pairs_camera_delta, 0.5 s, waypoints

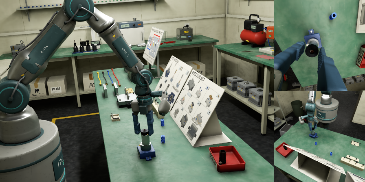R 56 180 1307, 15 95 27, 94 -5 -33, 44. Base. Camera 684, -7 -95 -30

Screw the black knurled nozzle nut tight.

position x=-7 y=-6 z=+22 rotation rx=-4.8 ry=-65.9 rz=-19.1 | base forward=+0 left=+0 turn_left=+0.0
